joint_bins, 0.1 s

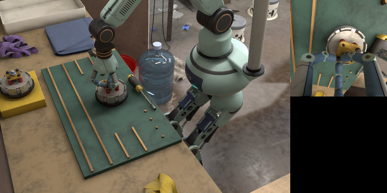R joints -4 24 99 -1 48 -163, 480 34 104, -1 0 -100, -98 22 1, 15, tips 0 -15 132, 13 7 132, -13 8 132. Torso joints 228. Base. Camera 785 989 940, -33 -67 -67, -90 44 0

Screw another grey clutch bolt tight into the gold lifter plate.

128 128 128 128 128 131 16 128 132 128 125 127 128 131 126 128 128 128 128 128
